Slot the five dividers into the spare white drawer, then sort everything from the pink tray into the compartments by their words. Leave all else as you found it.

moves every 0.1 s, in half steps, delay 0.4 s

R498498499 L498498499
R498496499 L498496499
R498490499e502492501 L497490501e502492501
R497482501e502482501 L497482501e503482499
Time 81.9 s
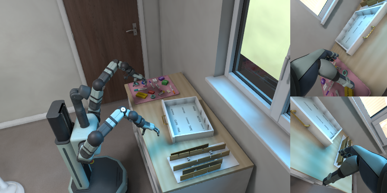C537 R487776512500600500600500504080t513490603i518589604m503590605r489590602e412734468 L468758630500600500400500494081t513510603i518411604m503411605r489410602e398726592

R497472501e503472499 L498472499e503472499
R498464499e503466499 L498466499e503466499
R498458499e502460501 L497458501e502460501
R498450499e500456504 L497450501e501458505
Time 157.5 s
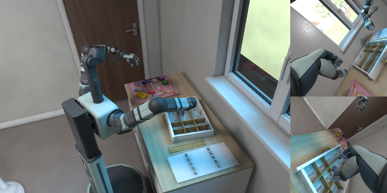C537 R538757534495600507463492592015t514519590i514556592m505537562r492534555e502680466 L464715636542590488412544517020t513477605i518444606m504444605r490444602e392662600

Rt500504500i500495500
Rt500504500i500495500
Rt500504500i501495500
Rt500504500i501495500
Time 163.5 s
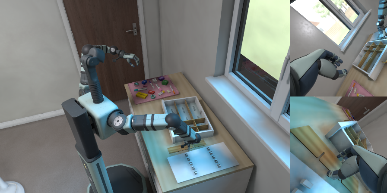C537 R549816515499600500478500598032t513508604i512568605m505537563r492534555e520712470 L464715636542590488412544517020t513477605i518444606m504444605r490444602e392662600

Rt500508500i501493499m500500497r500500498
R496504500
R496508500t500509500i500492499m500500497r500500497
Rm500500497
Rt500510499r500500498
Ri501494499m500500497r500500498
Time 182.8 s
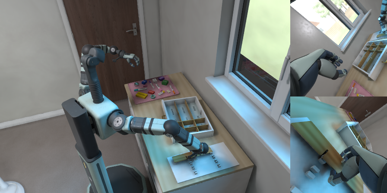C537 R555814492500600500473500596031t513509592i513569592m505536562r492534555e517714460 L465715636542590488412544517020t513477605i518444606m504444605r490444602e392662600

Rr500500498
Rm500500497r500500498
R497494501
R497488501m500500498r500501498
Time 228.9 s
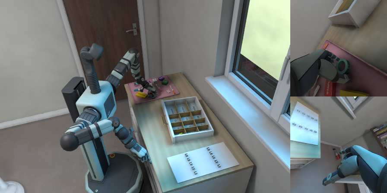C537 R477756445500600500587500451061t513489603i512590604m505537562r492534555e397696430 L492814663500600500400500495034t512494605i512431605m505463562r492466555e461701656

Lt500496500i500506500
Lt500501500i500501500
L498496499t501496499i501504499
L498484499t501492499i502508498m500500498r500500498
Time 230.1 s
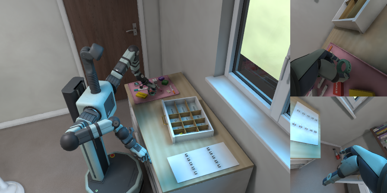C537 R477756445500600500587500451061t513489603i512590604m505537562r492534555e397696430 L492800663500600500400500495026t513490605i512439605m505463558r492466552e461687647

L578496432500512500500m500500498r500499498
L577500430500512500500
L575500428500512500500
L575498428500512500500m500499499r500499499
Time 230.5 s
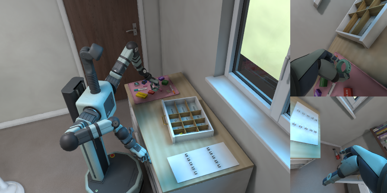C537 R477756445500600500587500451061t513489603i512590604m505537562r492534555e397695430 L504788653501600500400501501026t512490605i512440605m506463555r492466550e465678634

L574498427498512499500
L570498425498514499500
L566498421500514500500
L559500417501514498500
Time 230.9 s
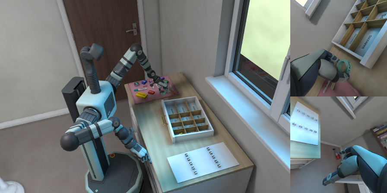C537 R477756445500600500587500451061t513489603i512590604m505537562r492534555e397695430 L521788637500600500400500510026t512490605i512440605m506463554r492465548e473680623

L552500412501514498500
L548498408500514500500
L542498406498514499500
L534498404498514499500
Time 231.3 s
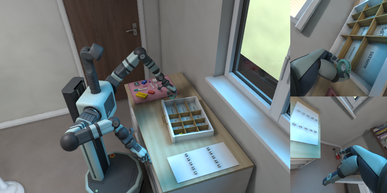C537 R477756445500600500587500451061t513489603i512590604m505537562r492534555e396695430 L537788620500600500402500520026t512490605i512440605m506462553r492464548e479683612

L530498404500514500500
L524498400500514500500
L521498398500514500500
L521498398498516499500
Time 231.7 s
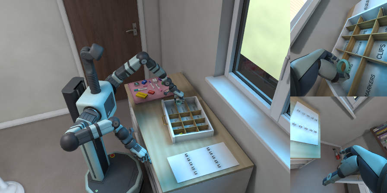C537 R477756445500600500587500451061t513489603i512590604m505537562r492534555e396695430 L548788600500600500405500530026t512490605i512440605m506462553r492464548e482686601

L521502403498514499500
L517516417500512500500
L512530437501510498500
L507536465
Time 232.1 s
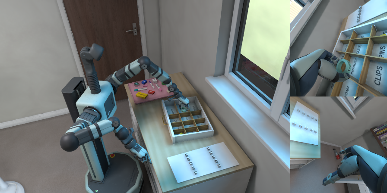C537 R477756445500600500587500451061t513489603i512590604m505537562r492534555e396695430 L554788577500600500409500541026t512490605i512440605m506462553r492464548e484690590

L500532488498502499500
L497518501
hold
hold
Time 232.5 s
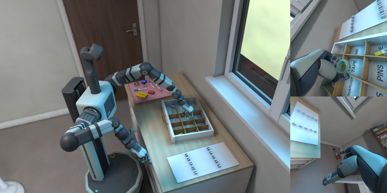C537 R477756444500600500587500451061t513489603i512590604m505537562r492534555e396696430 L557793560500600500413500549026t512490605i512440605m506462553r492464548e487698583

hold
hold
hold
hold
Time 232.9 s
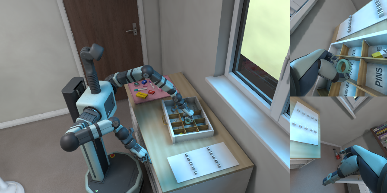C537 R477756445500600500587500451061t513489603i512590604m505537562r492534555e396696430 L557796559500600500413500549026t512490605i512440605m506462553r492464548e487699583

L499498506
hold
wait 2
L504506500502496501500
L508514498503494502500
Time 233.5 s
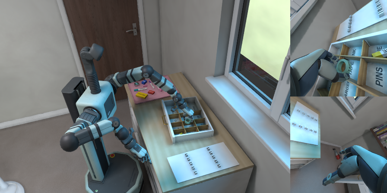C537 R477756445500600500587500451061t513489603i512590604m505537562r492534555e396696430 L558796560500600500413500549026t512490605i512440605m506462553r492464548e487699583

L505526499
L502536501
L498540503
L498538503
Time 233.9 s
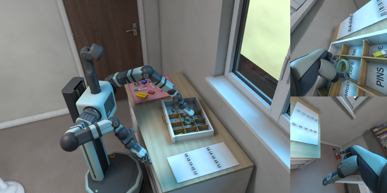C537 R477756445500600500587500451061t513489603i512590604m505537562r492534555e396696430 L559798559499600501412499547026t512490605i512440605m506462553r492464548e488701582

L497534501
L499530502
L499524502
L499518502t501490499i501508498
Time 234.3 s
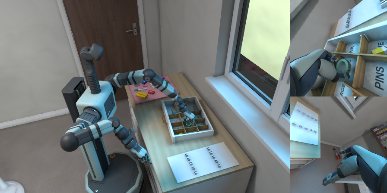C537 R477756445500600500587500451061t513489603i512590604m505537562r492534555e396696430 L559806559499600501412499547026t512490605i512440605m506462553r492464548e490708582

L496510502t500497500i500503500
Lt500501500i500499500
L499500502
Lt500501500
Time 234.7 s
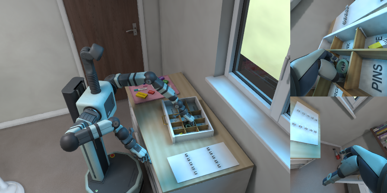C537 R477756445500600500587500451061t513489603i512590604m505537562r492534555e396696430 L559812559499600501412499547026t512490605i512440605m506462553r492464548e491713582

Lt500501500i500499500
Lt500503500i500497500
Lt500505500i500495500
Lt500503500i500497500
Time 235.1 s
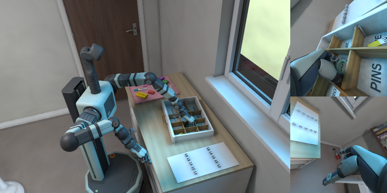C537 R477756445500600500587500451061t513489603i512590604m505537562r492534555e396696430 L559813559499600501412499547029t512491605i512438605m506462553r492464548e491713582

Lt500500499i500495500m500501504r500501503
Lt500497500m500500505r500501504
Lt500496500m500500505r500501505
Lm500500505r500501505
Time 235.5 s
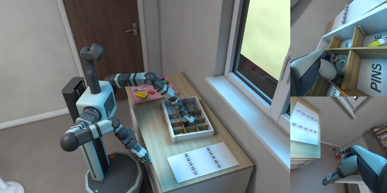C537 R477756445500600500587500451061t513489603i512590604m505537562r492534555e396696430 L559813559499600501412499547035t512495605i512434605m506462553r492464548e491713582

Lm500501504r500501504
Lm500501504
L497496501
L497484501
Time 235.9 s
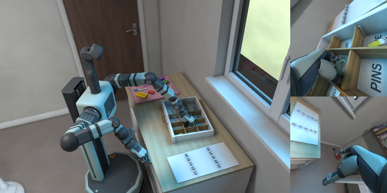C537 R477756445500600500587500451061t513489603i512590604m505537562r492534555e396696430 L559813559499600501412499547033t512492605i512431605m506462558r492466553e491713582

L499468502
L498446503
L498426503t500499500i500502500
L496412511500498500500t500495500i500505500
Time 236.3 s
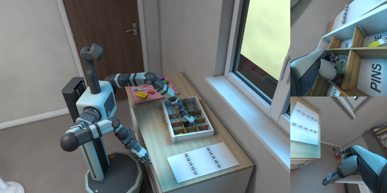C537 R477756445500600500587500451061t513489603i512590604m505537562r492534555e396696430 L559812559499600501412499547032t512491605i512431605m506464562r492466555e491712582

L494410526500496500500
L488436558500490500500t500495500i500505500
L483472590500486500500t500496500
L481492605500484500500i501504500
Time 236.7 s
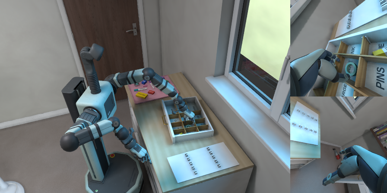C537 R477756445500600500587500451061t513489603i512590604m505537562r492534555e396696430 L559797560499600501411499546030t513490605i512432605m506464562r492466555e488700583

L482498608500484500500t500500499i500501500
L480498607500484500500t500499500i500502500
L479498606500482500500i500499500
L477500605500482500500
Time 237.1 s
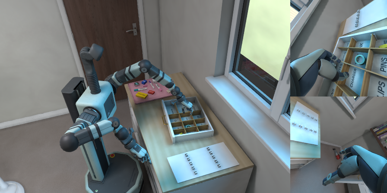C537 R477756445500600500587500451061t513489603i512590604m505537562r492534555e396695430 L556788577500600501407499537022t513485605i512437605m506464562r492466555e484690591

L477500605500484500500i500499500e496496546
L474500606500484500500e494498545
L472498605500482500500
L469498603500482500500
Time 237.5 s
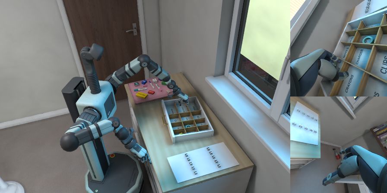C537 R477756445500600500587500451061t513489603i512590604m505537562r492534555e396696430 L551788600500600501403499525021t513484605i513438605m506464562r492466555e483687602

L466498603500482500500
L463498601500484500500
L459498599500484500500
L458500598500482500500
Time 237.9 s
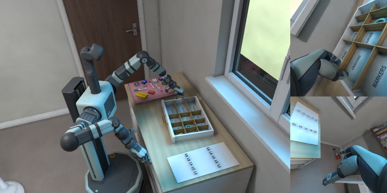C537 R477756445500600500587500451061t513489603i512590604m505537562r492534555e396696430 L545788623499600501401499512021t513484605i513437605m506464562r492466555e480686613

L456500597500482500500
L452498597500484500500
L451498594501484498500
L449498593501482498500
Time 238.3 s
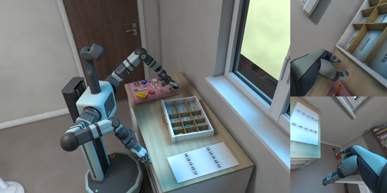C537 R477756445500600500587500451061t513489603i512590604m505537562r492534555e396696430 L537788645499600500400499499021t513484605i513437605m506464562r492466555e476685625

L446498594500482500500
L443498592500484500500
L444498590500484500500
L446498591500482500500
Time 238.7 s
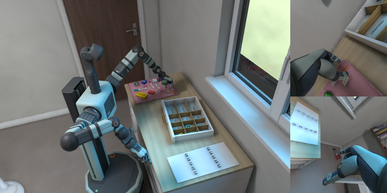C537 R477756445500600500587500451061t513489603i512590604m505537562r492534555e396696430 L526788666500600500401500485021t513484605i513437605m506464562r492466555e471686636

L447502589500482500500
L452518576501486498500
L462534559501490498500
L479538534500494500500
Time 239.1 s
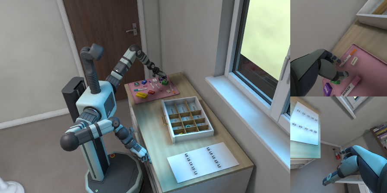C537 R477756445500600500587500451061t513489603i512590604m505537562r492534555e397696430 L514788687500600500404499473021t513484605i513437605m506464562r492466555e464689646

L491534511
L497518501
L499504497
hold
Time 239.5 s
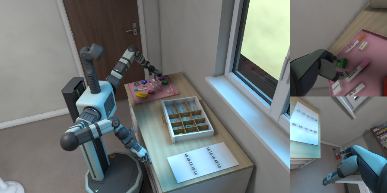C537 R477756445500600500587500451061t513489603i512590604m505537562r492534555e397696430 L506795700500600499406500465021t513484605i513437605m506464562r492466555e461696654

hold
hold
hold
hold
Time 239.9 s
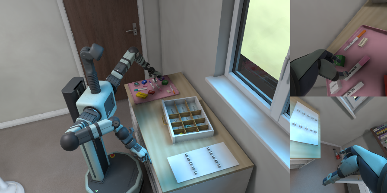C537 R477756445500600500587500451061t513489603i512590604m505537562r492534555e397696430 L506797700500600500406500465021t513484605i513437605m506464562r492466555e461698655

L498498496
hold
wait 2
L498510496
L499526495500498500500
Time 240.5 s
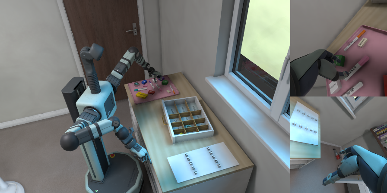C537 R477756445500600500587500451061t513489603i512590604m505537562r492534555e397696430 L506798700500600500406500465021t513484605i513437605m506464562r492466555e461697655

L499542495
L498550496t500498500i500502500
L497550498502500501500t500499500i500501500
L498542499t500494499i500505499m500500499r500500499
L498532499t500499500i500501500m499500500r500500501
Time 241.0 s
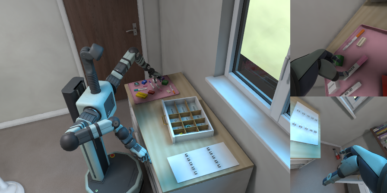C537 R477756445500600500587500451061t513489603i512590604m505537562r492534555e397696430 L506802699500600499407500464021t513484605i513437605m506464562r492466555e461701656

L497522498t500496500i500504500
L497512498t500497500i500503500m500500501r500500501
L498504499t500496500i500504500
L498502499t500496500i500504500
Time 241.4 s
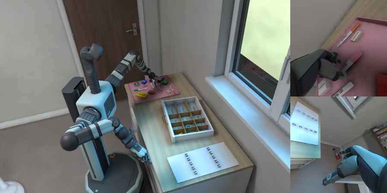C537 R477756445500600500587500451061t513489603i512590604m505537562r492534555e397696430 L506812699499600500407499464017t513481604i513440605m506464562r492466555e461708659

Lt500496500i500504500
Lt500496500i500505500
Lt499496500i500505500
Lt500496500i501506500
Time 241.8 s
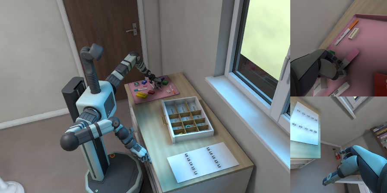C537 R477756445500600500587500451061t513489603i512590604m505537562r492534555e397696430 L506815699499600500407500464013t513478604i513442605m505464563r492466556e461710660

Lt500499500i501502500
L496500500t501495498i501506498m500500499r500500499
L496490500t501493498i501508497m500500497r500500497
L496472500t501492498i501509498
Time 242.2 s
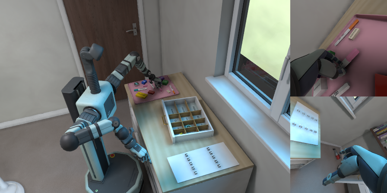C537 R477756445500600500587500451061t513489603i512590604m505537562r492534555e397696430 L506815699500600500407500464008t513474605i512445606m505464563r492466556e461710660

L498446499m500500497
L499424497m500500497r500500498
L504410489r500500498
L509408477499500497500m500500497r500500498
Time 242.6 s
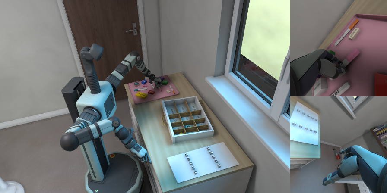C537 R477756445500600500587500451061t513489603i512590604m505537562r492534555e397696430 L506813699499600500407499464006t513474604i513447605m505463561r492466554e462707659

L523428453500500496500
L538456432501500494500m500500497r500500498
L546480418501500491500e514466457
L550494413501500491500e516478461
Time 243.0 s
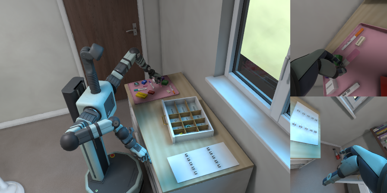C537 R477756445500600500587500451061t513489603i512590604m505537562r492534555e397696430 L507796697500600500407500464006t513474605i513447606m506463558r492466552e462694651

L547498409501498491500
L541498408501498491500m500499499r500499499
L536498405501500491500
L528500403501500491500
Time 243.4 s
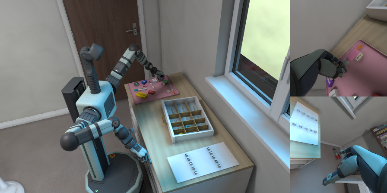C537 R477756445500600500587500451061t513489603i512590604m505537562r492534555e397696430 L516788682505600501407505464006t513474605i513447606m506463555r492466550e466686641

L522500401501500491500
L516498400501500491500
L509498398500500493500
L505500398501500494500
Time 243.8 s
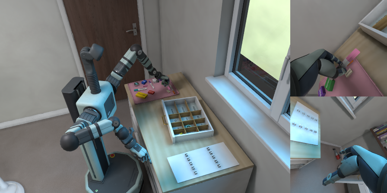C537 R477756445500600500587500451061t513489603i512590604m505537562r492534555e397696430 L525788662512599502408512463006t513474605i513447606m506462554r492465549e471683631

L505500398502498492500
L504500400501498491500
L502508408500500493500
L501518424500500496500
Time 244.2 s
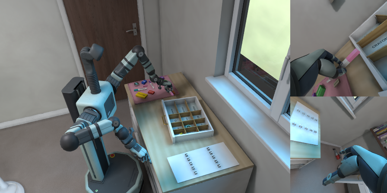C537 R477756445500600500587500451061t513489603i512590604m505537562r492534555e396696430 L529788639518598503409518463006t513474605i513447606m506462554r492465549e475680617

L501528456
L500530484
L498518499498500499500
hold
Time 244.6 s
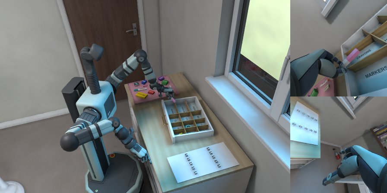C537 R477756445500600500587500451061t513489603i512590604m505537562r492534555e396696430 L530789618523597504410523463006t513474605i513447606m506462554r492465549e480683599

hold
hold
hold
hold
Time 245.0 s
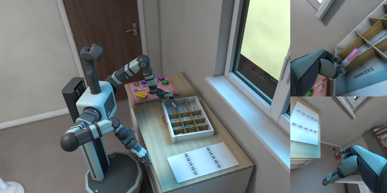C537 R477756445500600500587500451061t513489603i512590604m505537562r492534555e396696430 L531794614524597504410524463006t513474605i513447606m506462554r492465549e482686596

L499500502
hold
hold
hold
L499500502
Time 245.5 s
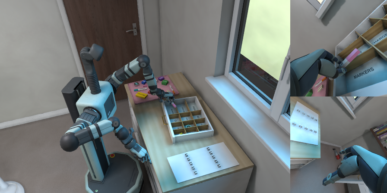C537 R477756445500600500587500451061t513489603i512590604m505537562r492534555e396696430 L531794614524597504410524463006t513474605i513447606m506462554r492465549e482686596

L500500504t502492498r500499499
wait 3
L499508495500498500500
L501520491502498501500
L500532496
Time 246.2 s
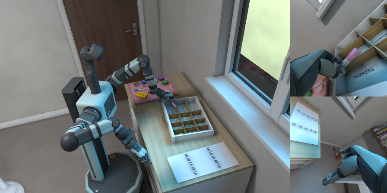C537 R477756445500600500587500451061t513489603i512590604m505537562r492534555e396696430 L531794614524597504410524463006t514474605i513447606m506462554r492464548e482687596

L498540499
L497542501
L499540502
L498536503
